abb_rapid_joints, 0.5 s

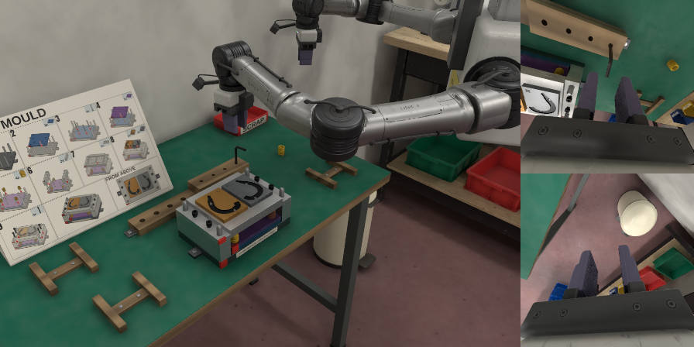R joints 86 44 -75 103 90 -102 43, 521 -218 187, 0 0 -100, 26 -96 0, 31. L joints 85 32 -75 74 83 -102 16, 634 223 167, -2 1 -100, -41 -91 0, 26. Torso joints 267. Base. Camera 338 1272 754, 18 -81 -56, -98 -22 1
T_ROB_R: MoveAbsJ [85.5,44.1,-74.9,103.3,89.7,-102.4,43.4], vmax, fine, tool0;
T_ROB_R: g_MoveTo 30.7;
T_ROB_L: MoveAbsJ [84.9,31.9,-74.7,73.5,82.6,-102.1,16.5], vmax, fine, tool0;
T_ROB_L: g_MoveTo 25.6;
Set_torso [267.2];
Set_base [0.0,0.0,0.0];

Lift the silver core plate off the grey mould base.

T_ROB_R: MoveAbsJ [85.5,44.0,-74.9,103.3,89.7,-102.3,43.5], vmax, fine, tool0;
T_ROB_L: MoveAbsJ [84.9,32.0,-74.7,73.6,82.6,-102.1,16.4], vmax, fine, tool0;
Set_base [0.1,0.0,10.5];
